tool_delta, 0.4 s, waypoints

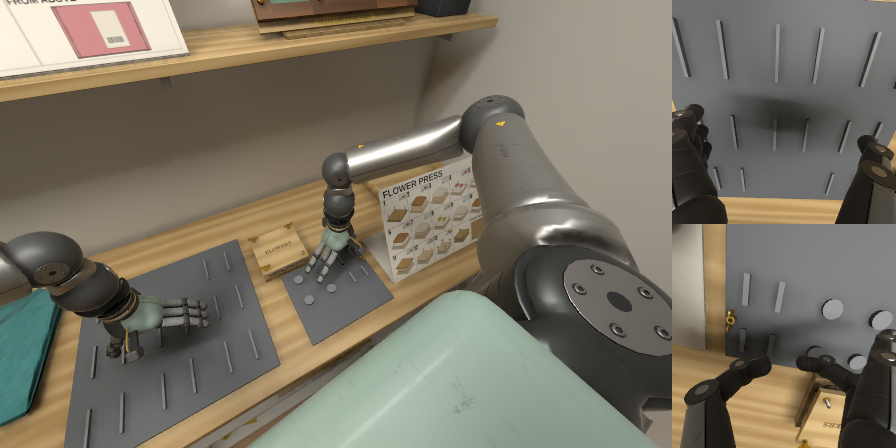R 8 627 417, 0 100 0, -69 0 -72, 25, tips 0 -22 129, 23 100 131, 0 20 131, -23 103 129. L -396 590 179, -1 100 -1, -89 -1 -46, 126, tips 0 92 134, 23 -90 136, 0 -90 136, -23 -90 137. Base. Head -34 49. Camera 696, 0 75 66, 100 0 0

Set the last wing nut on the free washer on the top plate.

R533438518499499530499t500500500i500502498m500500500r500499500 L500500500500500500500t500500500i500501500m500500500r500501500 B500500500 E501500
